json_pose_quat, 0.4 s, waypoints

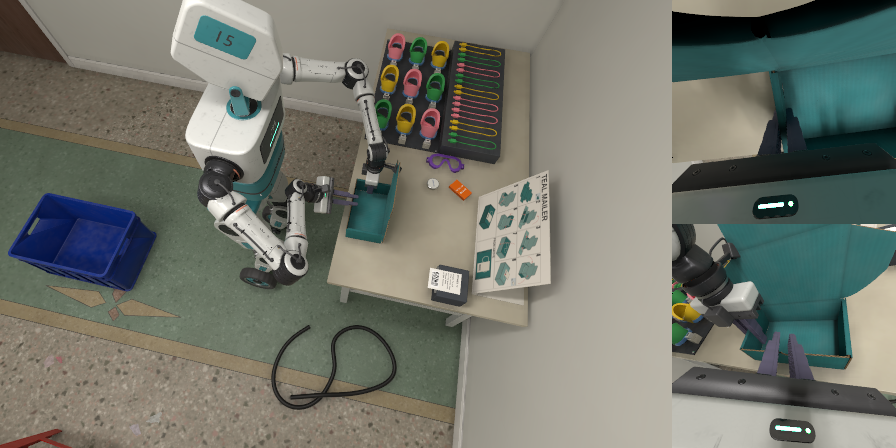R 425 -4 889, 74 36 -58, 14 -91 -39, 16. L 474 113 798, 1 0 -100, 4 -100 0, 9. Base. Camera 491 -687 2159, -8 41 -91, 97 24 2
{"right": {"position": [0.425, -0.004, 0.889], "rotation": [0.210, -0.887, 0.021, -0.410], "gripper": 0.016}, "left": {"position": [0.474, 0.113, 0.798], "rotation": [0.002, 1.000, 0.020, 0.004], "gripper": 0.009}, "base": [0.000, 0.000, 0.000]}

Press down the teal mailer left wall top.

{"right": {"position": [0.422, 0.089, 0.880], "rotation": [0.259, -0.827, 0.032, -0.498], "gripper": 0.011}, "left": {"position": [0.474, 0.115, 0.793], "rotation": [0.002, 1.000, 0.021, 0.003], "gripper": 0.008}}
